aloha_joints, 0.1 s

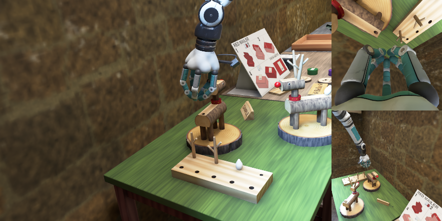R joints -26 36 113 -4 16 -45, 559 235 219, 25 10 -96, 25 95 16, 14, tips 0 -16 145, 15 -5 144, 9 12 145, -9 12 144, -14 -4 145. Torso joints 859. Base. Camera 32 999 544, 61 -70 -36, -78 -61 -13
[-0.448, 0.630, 1.965, -0.070, 0.277, -0.783, 0.09, 0.000, -0.016, 0.145, 0.015, -0.005, 0.144, 0.009, 0.012, 0.145, -0.009, 0.012, 0.144, -0.014, -0.004, 0.145, 0.859, 0.000, 0.000, 0.000]

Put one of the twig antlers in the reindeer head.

[-0.494, 0.707, 1.867, -0.038, 0.368, -0.925, 0.06, 0.000, -0.014, 0.145, 0.012, -0.004, 0.143, 0.007, 0.010, 0.144, -0.007, 0.010, 0.144, -0.011, -0.004, 0.144, 0.859, 0.000, 0.000, 0.000]
